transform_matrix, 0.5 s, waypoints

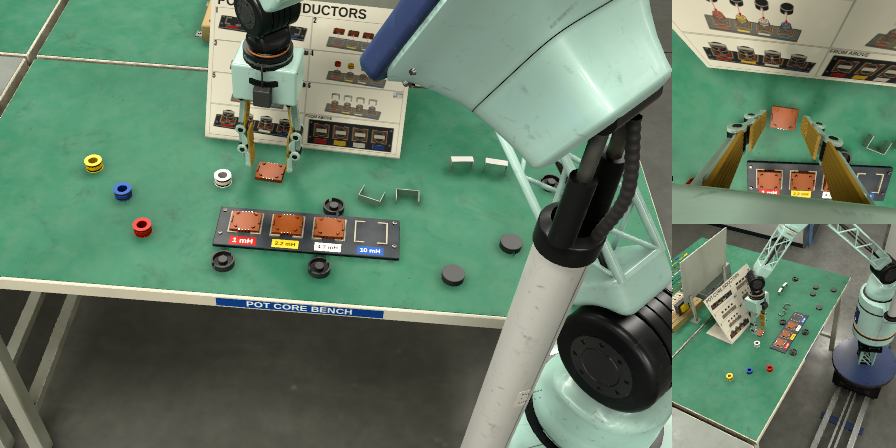R 743 307 49, 0 0 -100, -43 -90 0, 70. Base. Camera -373 542 1065, 65 -22 -73, -28 -96 5
matrix: 0.904 -0.428 0.004 0.743 -0.428 -0.904 0.002 0.307 0.003 -0.004 -1.000 0.049; gripper: 0.070
base: 0.000 0.000 0.000

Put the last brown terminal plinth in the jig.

matrix: 0.910 -0.416 0.003 0.743 -0.416 -0.910 -0.002 0.308 0.004 0.001 -1.000 0.031
